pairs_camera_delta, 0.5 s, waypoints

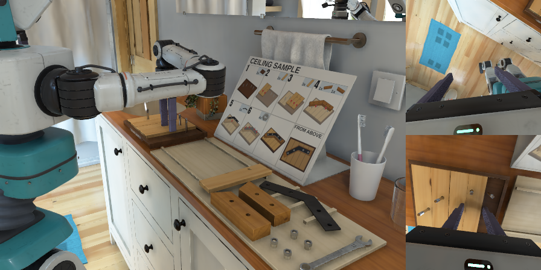R -120 -34 1207, 1 93 36, 50 31 -81, 57. L -646 -216 1184, 2 93 36, 90 14 -40, 128. Base. Camera 439, -1 -93 -36

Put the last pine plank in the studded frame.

R: position x=+10 y=-44 z=-36 | base forward=+0 left=+0 turn_left=+0.0
